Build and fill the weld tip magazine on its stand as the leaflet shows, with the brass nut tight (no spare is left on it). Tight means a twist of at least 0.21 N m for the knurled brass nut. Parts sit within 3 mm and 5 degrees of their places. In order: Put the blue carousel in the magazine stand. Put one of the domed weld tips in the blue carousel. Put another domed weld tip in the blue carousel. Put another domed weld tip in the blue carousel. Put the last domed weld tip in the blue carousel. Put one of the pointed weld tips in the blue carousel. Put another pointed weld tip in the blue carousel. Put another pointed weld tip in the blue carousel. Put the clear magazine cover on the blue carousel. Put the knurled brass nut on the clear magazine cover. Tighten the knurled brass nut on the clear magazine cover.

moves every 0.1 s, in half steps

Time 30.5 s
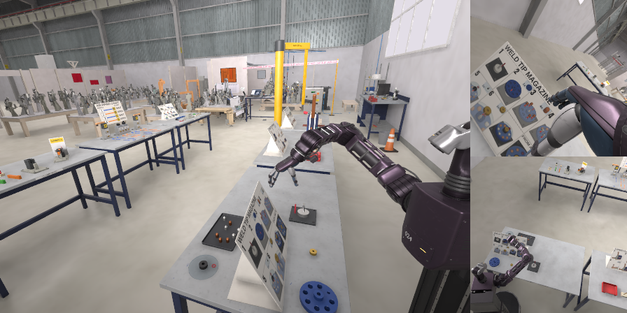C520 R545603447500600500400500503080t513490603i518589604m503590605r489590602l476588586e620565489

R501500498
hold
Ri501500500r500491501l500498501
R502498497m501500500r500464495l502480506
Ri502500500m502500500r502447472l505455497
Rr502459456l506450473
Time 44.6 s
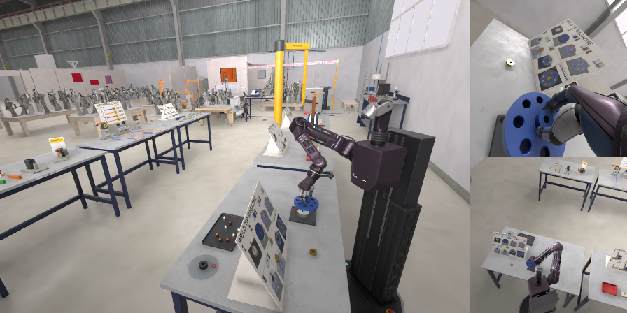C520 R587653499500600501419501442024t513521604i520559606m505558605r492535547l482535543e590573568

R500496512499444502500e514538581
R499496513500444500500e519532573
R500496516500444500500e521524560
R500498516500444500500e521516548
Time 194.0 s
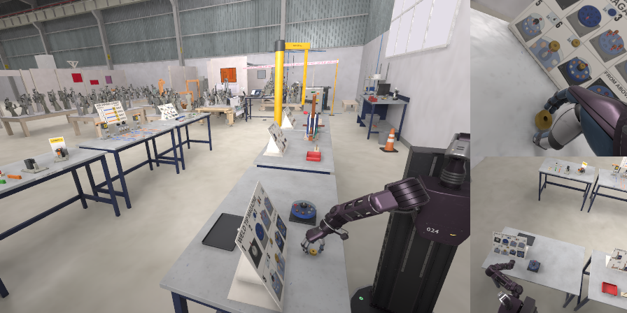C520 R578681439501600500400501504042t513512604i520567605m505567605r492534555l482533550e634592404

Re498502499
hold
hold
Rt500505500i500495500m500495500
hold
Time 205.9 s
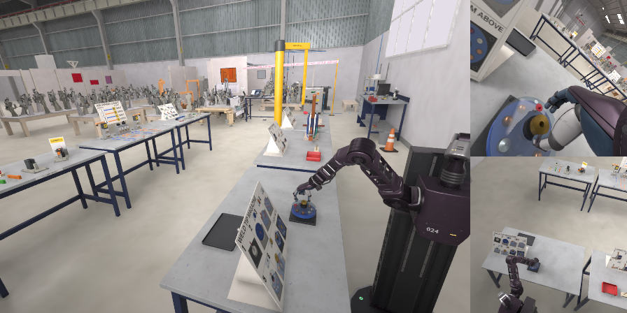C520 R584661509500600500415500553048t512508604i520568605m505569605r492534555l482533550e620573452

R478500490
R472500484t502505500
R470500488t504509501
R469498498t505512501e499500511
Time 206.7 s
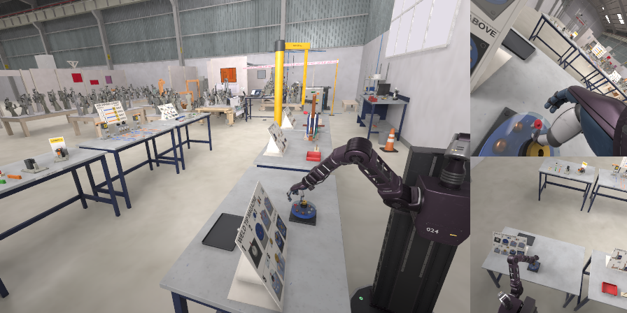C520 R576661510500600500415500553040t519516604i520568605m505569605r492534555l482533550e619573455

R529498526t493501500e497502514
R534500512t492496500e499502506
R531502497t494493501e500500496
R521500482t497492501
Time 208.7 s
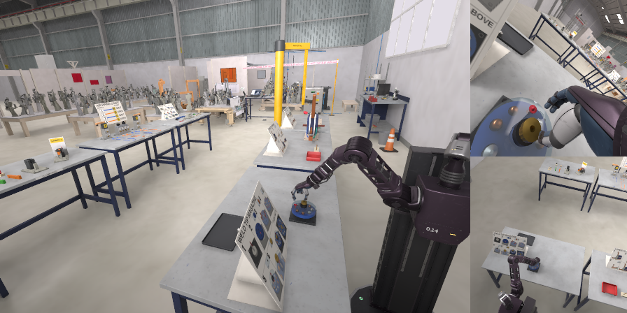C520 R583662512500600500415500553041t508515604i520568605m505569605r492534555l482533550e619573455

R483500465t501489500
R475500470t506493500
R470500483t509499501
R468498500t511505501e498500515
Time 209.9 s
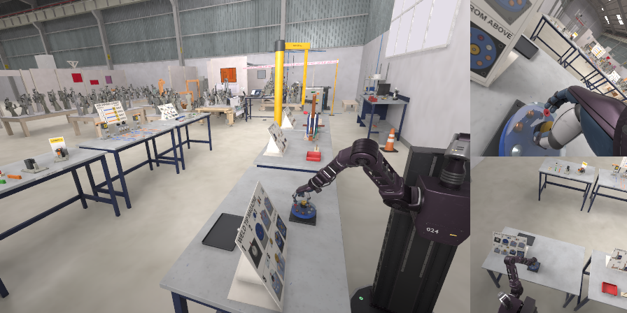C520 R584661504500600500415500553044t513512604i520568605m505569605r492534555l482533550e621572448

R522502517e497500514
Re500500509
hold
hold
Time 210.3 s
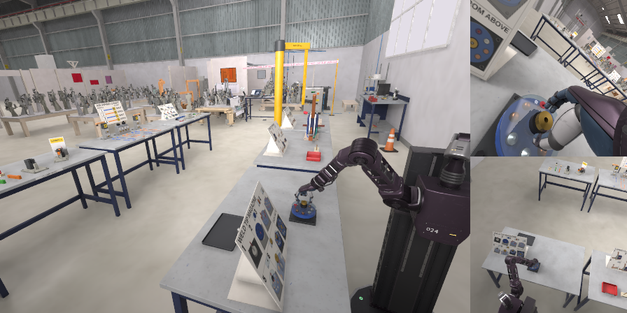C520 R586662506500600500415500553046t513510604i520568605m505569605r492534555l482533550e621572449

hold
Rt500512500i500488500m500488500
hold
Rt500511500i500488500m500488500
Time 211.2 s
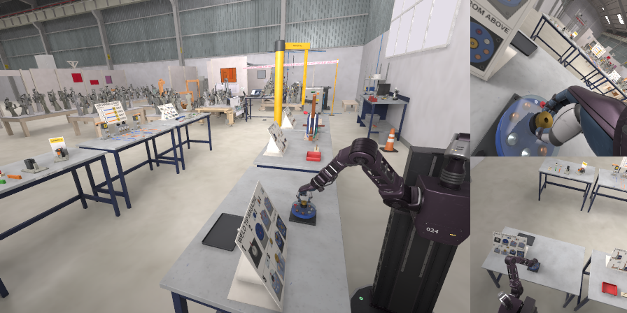C520 R586662506500600500415500553022t513520604i520555605m505555605r492534554l482533549e621572449

R503498499500508500500t502526491m500489495l501500498
R503496499500524500500t502526491i498486496m499487495r500500498l501501498
R503496499502536501500t502527490i498486495m499487495r500500498
R503496499502540501500t503528489r500500498l500500498
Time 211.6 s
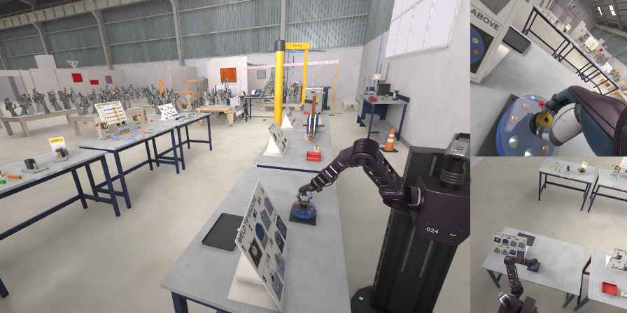C520 R586662506500600500423500564021t513521604i520555605m504555605r492534551l483534546e621572447

R503498499500540500500
R503498499500540500500t503529489i497485495m500486494r500500498l500500498
R503496499500540500500t503529488r500500498
R503498499500540500500t504530488
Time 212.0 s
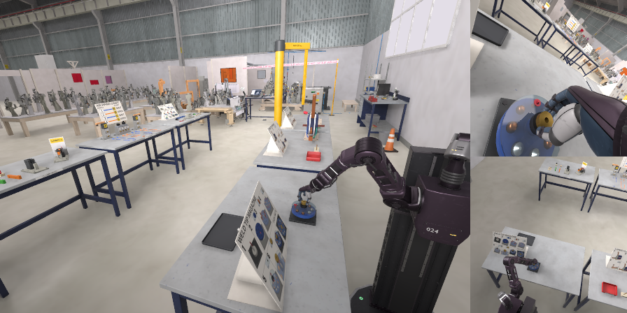C520 R586662506500600500441500581021t513521604i520555605m505555605r492534549l482533545e624570447

R503498499500538500500i498484494m500485493r499501499l500501499
R503498499500538500500t504531487
R502498501500538500500
R502498501500540500500r500501499l500501499
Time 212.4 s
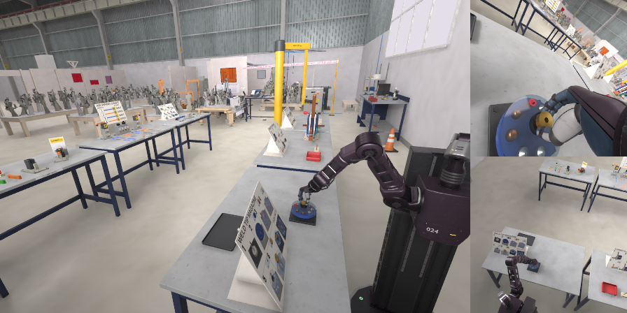C520 R586662506500600500468500595020t512521604i521554605m506555605r491535548l482535543e626567452

R501498498500540500500
R503498499500540500500
R503498499500540500500
R502498501500540500500
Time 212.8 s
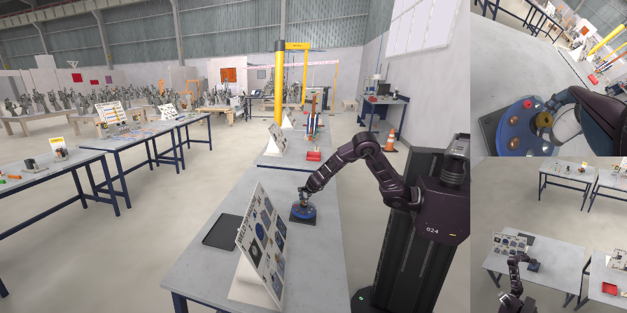C520 R586662506500600500497500600020t512521604i522554605m506555605r492535547l482535543e625568455

R503498499500538500500
R503496499500538500500t506531487m498484493r500501500
R501498498500530500500
R501498498500516500500
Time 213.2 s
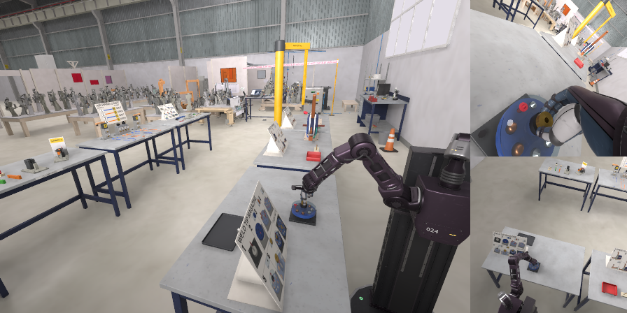C520 R586662506500600500522500598020t512522604i521554605m505555605r492536547l482535543e622570457

hold
hold
hold
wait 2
R501496498
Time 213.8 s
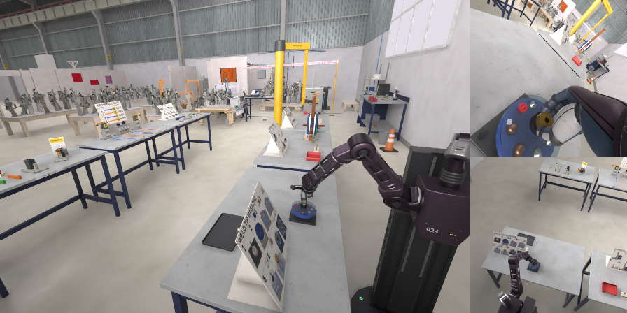C520 R586662506500600500524500597020t513522604i521554605m505555605r492536547l482535543e622570457

Rt507531487
hold
hold
R501496498500516500500
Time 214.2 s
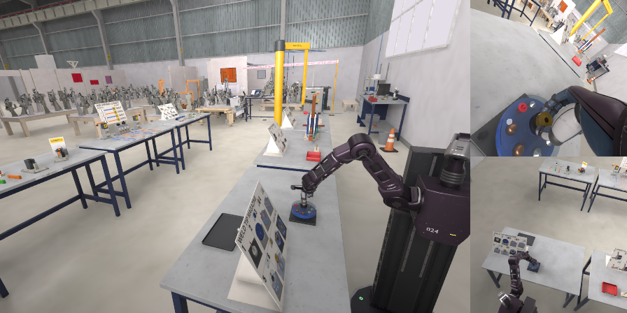C520 R586662506500600500524500597020t514522604i521554605m505555605r492536547l482535543e622570457

R501496498500532500500
R500496500500540500500
R500496500502542501500
R500496500502540501500
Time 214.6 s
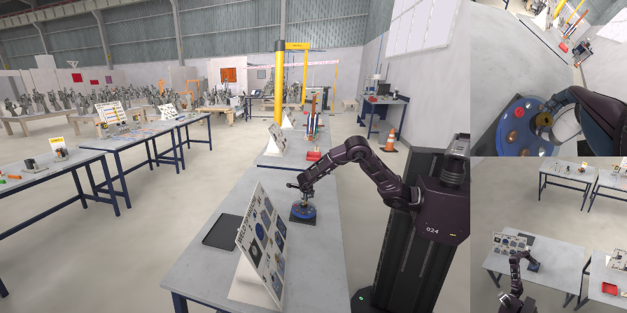C520 R586662506500600500550500587020t514522604i521554605m505555605r492536547l482535543e619572458

R501496498500540500500
R500496500499540502500
R500496500499538502500
R501496498500526500500
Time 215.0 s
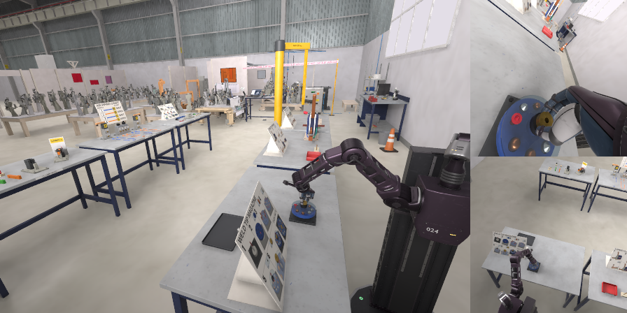C520 R586662506500600500570500571020t513522604i521554605m505555605r492536547l482535543e616575460

hold
hold
hold
R501496498500514500500e490510497
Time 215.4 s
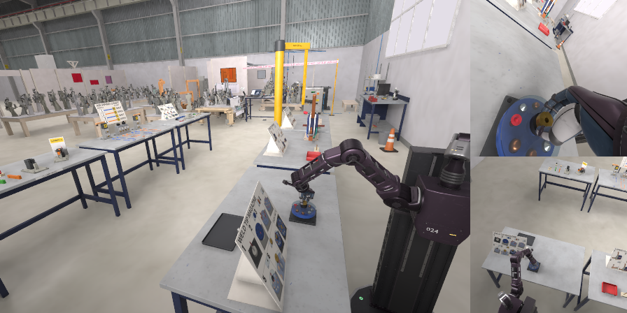C520 R586662506500600500572500569020t514522604i521554605m505555605r492536547l482535543e615576460

R501496498500528500500
R500496500500536500500e479522500
R502496501500538500500
R503496499502538501500
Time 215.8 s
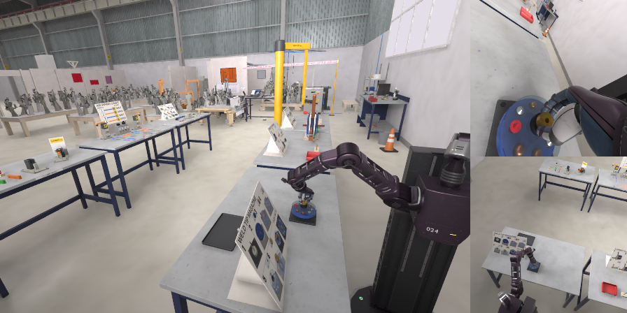C520 R586662506500600500587500550020t512522604i521553605m505556606r492536547l482535543e612580460

R503496499500534500500i496485494m500483491
R501496498500522500500
R501496498500510500500
hold
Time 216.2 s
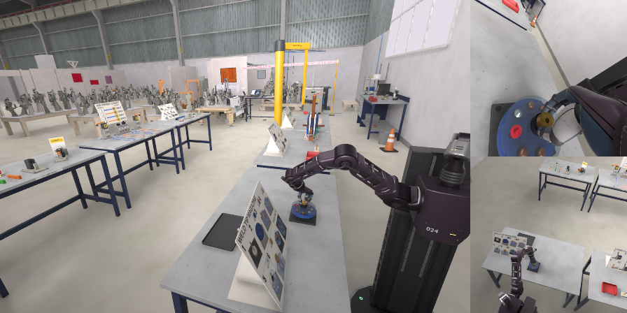C520 R586662506500600500592500538020t511522604i521554605m507557605r492536547l482535543e610582461

hold
Rt505516496i498492498m498490497
Rt501500500i500499500m500499500
Rt500498500i500502500m500502500
Rt500496500i500504500m501504500
Rt501492500i500509500m500508499r500500501l500499501
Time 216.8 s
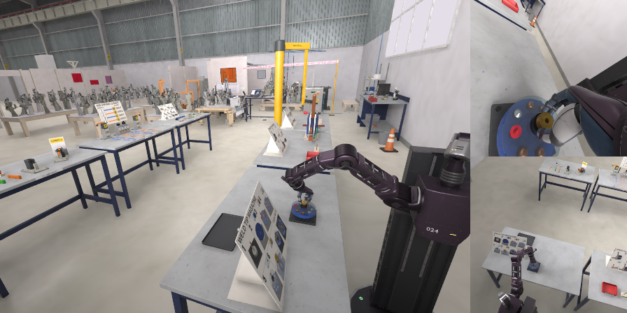C520 R586661506500600500592500538026t511519604i521557605m507560606r492536547l482535543e611582461

Rt501493500i499509499m499507499r500500503l501497503
R503500499t501497500i499506500m498503500r500499504l500499503
Rt501500500i499501500m499499500r500498505l500499503
R503500499500484500500m499498500r500499503l500501503
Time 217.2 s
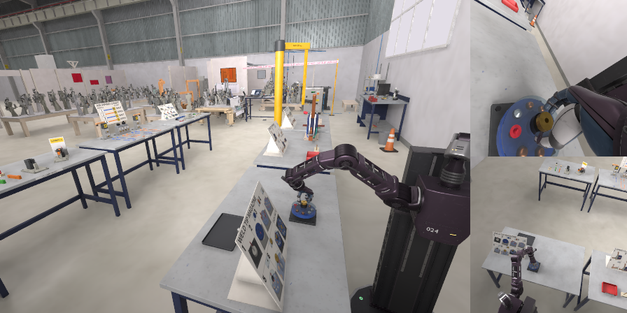C520 R586661506500600500593500538038t512514604i520565605m506565605r492535552l482533546e611582461

R501500498500454500500
R501498498500430500500r500500502l500500502
R501496498502422501500e531468478
R501498498502420501500
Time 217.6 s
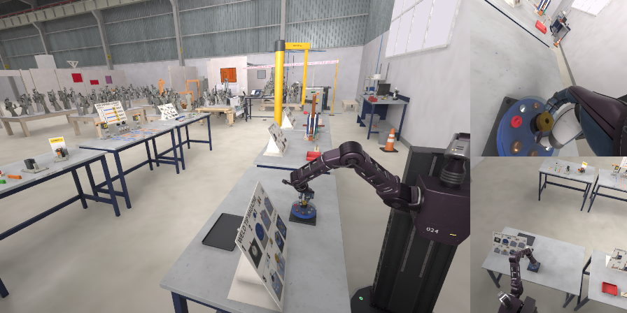C520 R586661506500600500575500567037t512514604i520564605m505564605r492534554l482534548e615577457

R501498498500420500500r500500501l500500501
R499498497500438500500
R499498497500468500500
Rl501499501
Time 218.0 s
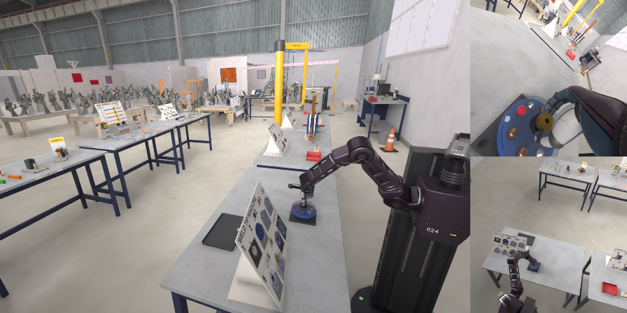C520 R586661506500600500534500594037t512514604i520564605m505564605r492534555l482533550e620572454

hold
R503500499
Rt500506500i500494500m500494500
Rt500512500i500488500m500488500
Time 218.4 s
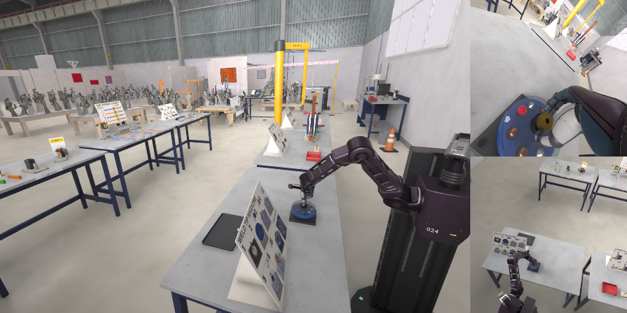C520 R586661506500600500534500594030t512517604i520560605m505560605r492534555l482532550e620572454

R504498500t500512500i500489500m500489500
Rt501503499i500499499m500498499
R503500499500502500500t502514495i499497498m499494496r500500498l500500498
R504500497500514500500t503526490i498491496m499489494
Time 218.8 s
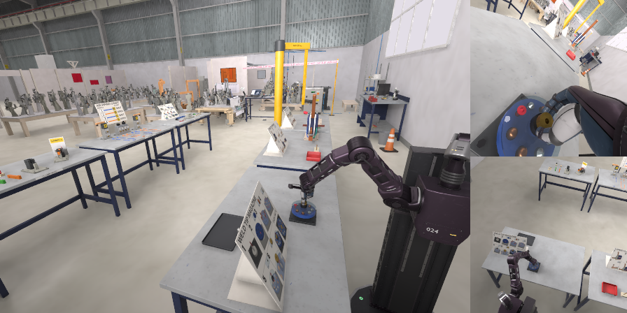C520 R586662506500600500534500594023t513521604i520556605m505557605r492534555l482532550e620572454

R505498498500530500500t502521493i499492498m500490496r500500498l501500498
R507498499500540500500t502523492i499491497m500489495r500500498l501500498
R507498499500542500500t504525490i498490497m499487494r500500498
R508498498500540500500t506528488i498489496m498485493r500500498l500500498
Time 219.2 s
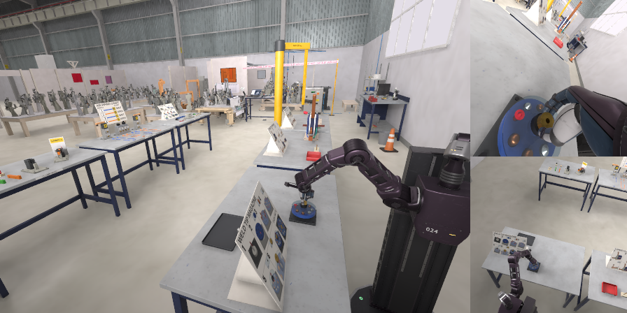C520 R586662506500600500558500582021t509522604i521554604m506558605r492534552l483533547e617575455

R508498498500542500500r500500498l500500498
R508498498500542500500t508528489r500500498
R510496499500542500500m500485494r500500498l500500498
R508496498500542500500
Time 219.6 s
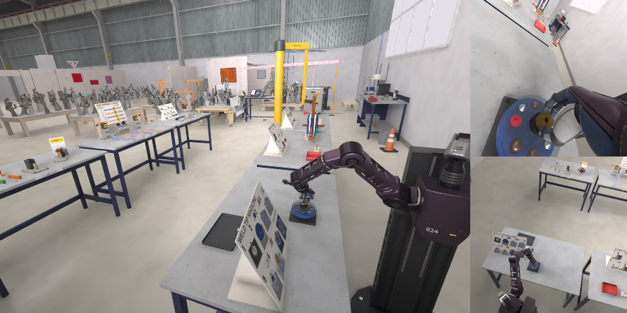C520 R586662505500600500578500563019t509523604i521555604m504555604r492534549l482533545e614578457

R505498498500542500500t509528488i496487496m501488496r500501498l500501499
R505498498500542500500e485516523
R505498496500540500500t512528488l500501499
R504498497500526500500
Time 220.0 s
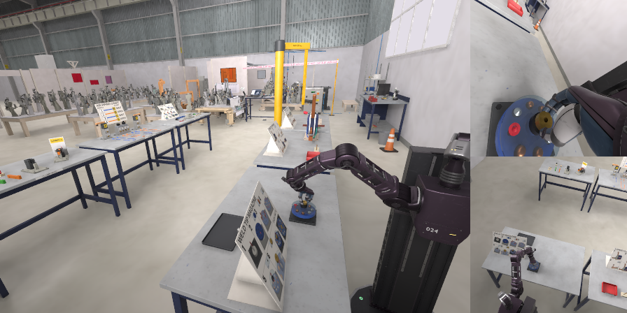C520 R586662505500600500592500540020t507523603i520555605m506556604r492535548l482534544e611581460

Rt513528488r499501499l500501499
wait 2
Rt508515496i499493498m499494498
Rt499500500i500499500m500499500r501500500
Rt500498500i500502500m500502500
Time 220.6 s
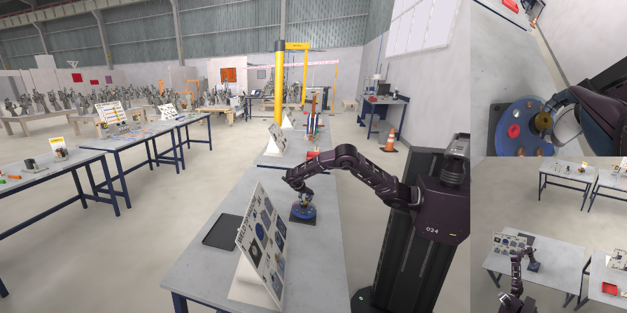C520 R587661505500600500592500539021t507522604i521555605m506556605r492536547l482535543e611581461

R504498497t500497500i500505500m500504500
Rt502490500i500511500m500511500r500499501l500499502
Rt505489500i499511500m500509500l501498503
Rt505494500i499505500m499505500r499499505l500499504
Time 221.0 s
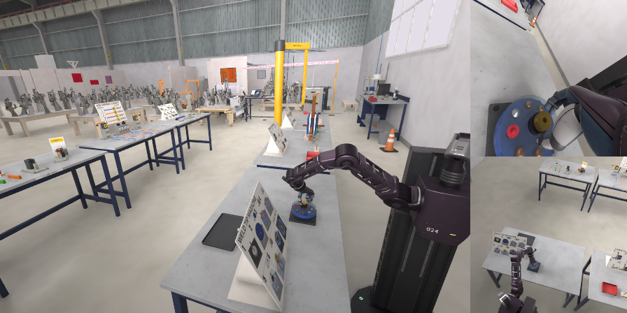C520 R587661505500600500592500538042t510511604i520567605m506566605r492535549l482533545e611581461

hold
R501490498t502501501l500500502
R503472499r500500502
R504448497r500500502l500500501
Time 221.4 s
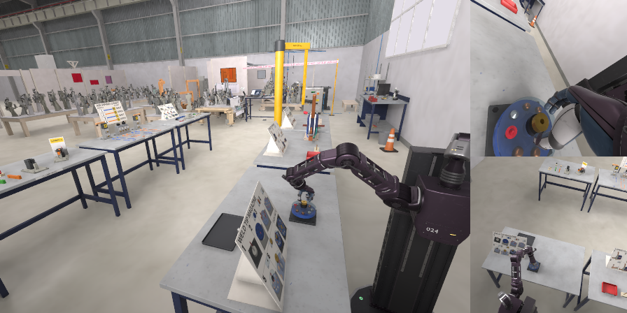C520 R587658505500600500593500538042t512512605i520566605m505566605r492534553l482533548e612580460

R505428498l500500501e520478481
R517424494499500502500r500500502l500500501e514490446
R536434486l501500501e521484438
R548456479l501500501
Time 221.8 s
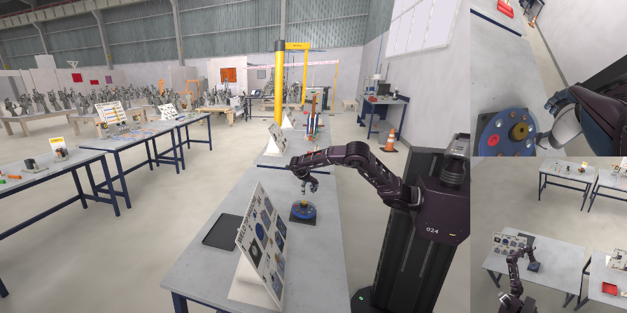C520 R591644503499600500592501538042t512512605i520566605m505566605r492534555l482533549e616576452

R550478480
R537494487l500500501
hold
R505500498
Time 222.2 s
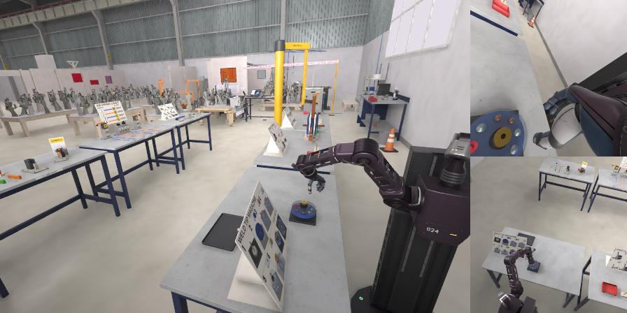C520 R597642501499600500592501538042t512512605i520566605m505566605r492534555l482533550e621572447

hold
R503500499
hold
hold
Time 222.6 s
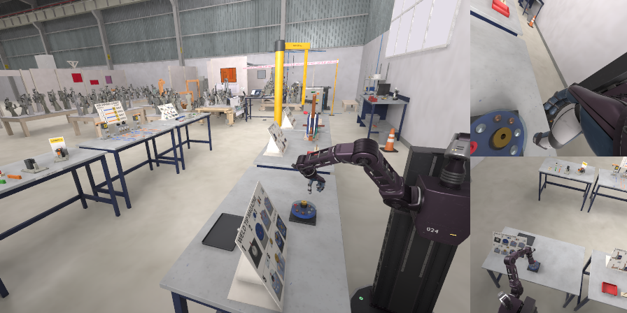C520 R597643501499600500593501538042t512512605i520566605m505566605r492534555l482533550e621572447

hold
R503500499
hold
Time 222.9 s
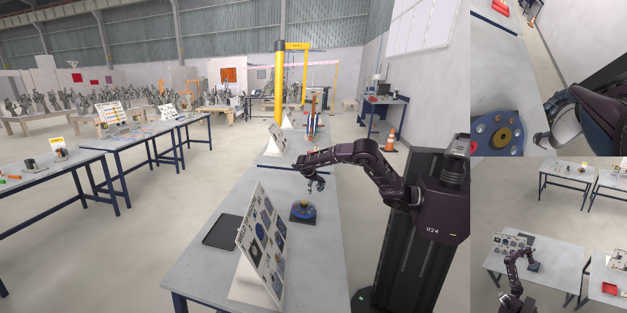C520 R597643501499600500593501538042t512512605i520566605m505566605r492534555l482533550e621572447

hold
R501500498
hold
hold
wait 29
done
